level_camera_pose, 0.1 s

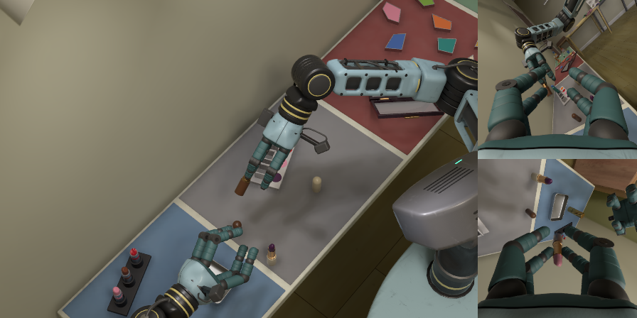R -8 1305 783, -46 74 -50, -23 -64 -73, 20, tips 19 -18 131, 19 18 131, -19 13 130, -19 -13 130. L -48 1279 625, 67 0 74, 53 71 -47, 32, tips 19 24 131, 19 -24 131, -19 -24 131, -19 24 131. Base. Camera 2288, -3 85 53, 100 4 0
R498826446454574450477436427020t500500500i500500500m500500500r500500500 L488820406567500574553571453032t500500500i500500500m500500500r500500500 B500500500

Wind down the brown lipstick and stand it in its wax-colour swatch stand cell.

R506825441438541433515422439020m500484493r500515493 L488820407567500574553571453032t500499500m500501500r500499499
